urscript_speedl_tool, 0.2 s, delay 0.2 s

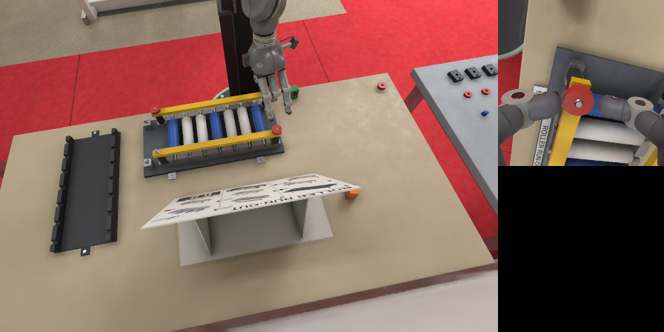R 32 650 580, 4 99 -10, 39 -11 -91, 33, tips 0 -31 158, 30 96 175, 0 26 160, -30 98 175. Base. Camera 1594, -3 90 44, 100 3 0

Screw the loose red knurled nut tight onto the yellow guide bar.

speedl(in_tool([0.006, 0.004, -0.001, 0.00, 0.24, -1.87]), a=5)
rq_move(199)
set_thumb([0.000, 0.000, 0.000])
set_index([0.000, 0.034, -0.029])
set_middle([0.000, 0.000, 0.000])
set_ring([0.000, 0.039, -0.031])
set_base([0.000, 0.000, 0.00])
